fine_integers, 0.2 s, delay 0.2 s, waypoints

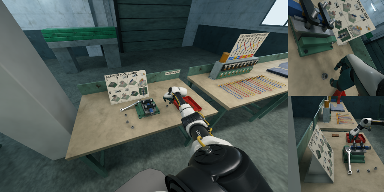R 515 -608 916, 6 -23 -97, 96 27 0, 17, tips 15 24 125, 15 69 125, 6 43 74, -10 40 66, -21 39 59. Base. Camera 63 -52 1568, 65 -41 -65, -53 -85 0
51506,-60781,91571,17784,23445,-2184,1738,1491,2378,12468,1539,6895,12542,583,4337,7385,-991,4012,6641,-2137,3905,5926,0,0,0

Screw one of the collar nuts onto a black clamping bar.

51239,-61204,88071,17789,23448,-2181,1737,1496,2397,12467,1514,6949,12585,664,4342,7465,-1072,4019,6601,-2073,3939,5885,2,69,-4
